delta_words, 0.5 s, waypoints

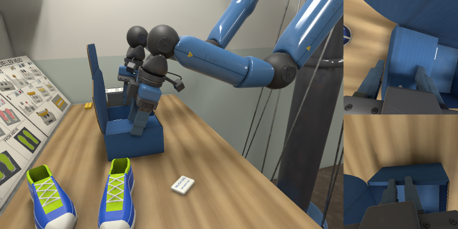R -168 213 716, -24 97 -7, 93 25 26, 17. L -107 215 508, -39 92 6, -27 -18 95, 60. Base. Camera 322, -1 35 93, 100 3 0

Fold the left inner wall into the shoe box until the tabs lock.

R down 6 tipaway 0 open 1 L right 3 down 57 near 14 tipnear 10 tipright 3 open 1 B500500500
